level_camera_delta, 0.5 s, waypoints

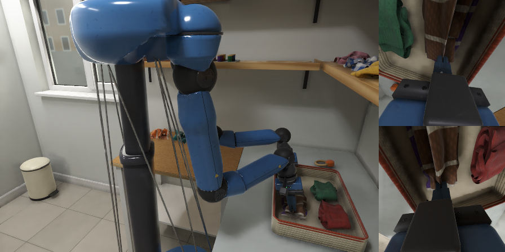R 403 630 748, 24 97 -8, 91 -26 -32, 3. L 476 631 956, 24 97 -9, -91 26 33, 2. Base. Camera 1460, -1 35 94, 100 2 0

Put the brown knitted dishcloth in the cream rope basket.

R499500500500500500512 L500499501501500500513 B500500500
